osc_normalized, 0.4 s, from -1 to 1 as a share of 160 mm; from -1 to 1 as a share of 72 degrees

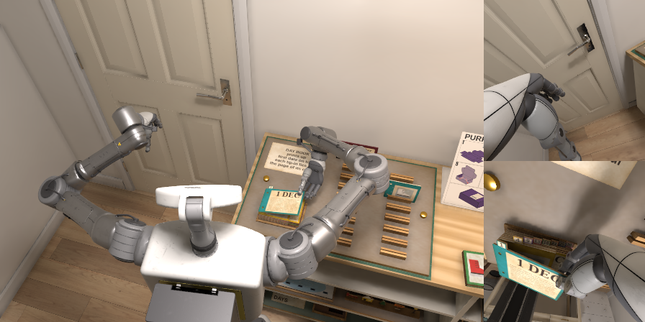R 508 -231 110, -91 40 -11, 1 -24 -97, 0, tips 17 43 134, 25 57 135, 7 57 135, -11 55 129. L 585 336 291, 0 0 -100, -100 0 0, 104, tips 9 10 133, 25 -112 135, 7 -113 135, -11 -113 131. Base. Camera -467 -243 1523, 61 14 -78, 15 -99 -6

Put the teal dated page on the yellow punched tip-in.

[-0.006, 0.000, -0.050, -0.002, -0.031, 0.000, 1.00, 0.000, 0.000, 0.000, 0.000, 0.000, 0.000, 0.000, 0.000, 0.000, 0.000, 0.000, 0.000, 0.000, 0.000, 0.000, 0.000, 0.000, 0.000, -1.00, 0.000, 0.000, 0.000, 0.000, 0.000, 0.000, 0.000, 0.000, 0.000, 0.000, 0.000, 0.000, 0.000, 0.000, 0.000]
